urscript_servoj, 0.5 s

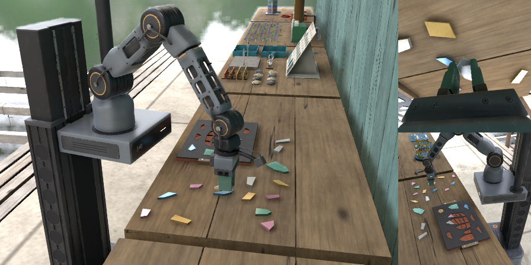R joints 14 44 101 -1 35 -20, 511 -117 877, 0 -1 -100, 11 -99 1, 23. Torso joints 554. Base. Camera 884 -1188 1506, -36 85 -38, 92 39 -2
servoj([0.2518, 0.7627, 1.7634, -0.0109, 0.6171, -0.3555])
rq_move(192)
set_torso([0.554])
set_base([0.000, 0.000, 0.0000])

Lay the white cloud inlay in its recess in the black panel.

servoj([-0.0600, 0.6831, 1.9305, -0.0053, 0.5298, 0.3739])
rq_move(209)
set_base([0.000, 0.000, 0.0002])
